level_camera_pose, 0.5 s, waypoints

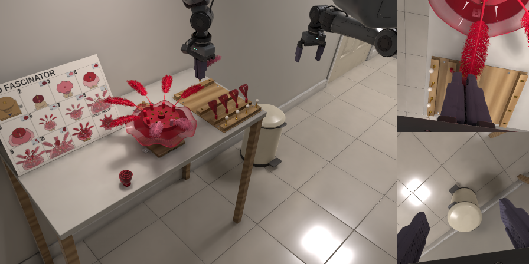R 544 741 1474, 0 100 0, -97 0 -23, 94. L 42 659 1139, 3 100 -2, -67 4 74, 6. Base. Camera 1703, 3 63 77, 100 -5 0
R636685618500600500403500477094 L511665535503600498433504574006 B500500500

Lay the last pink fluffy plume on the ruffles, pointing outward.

R636685619500600500403500477094 L494664512501600499492501600007
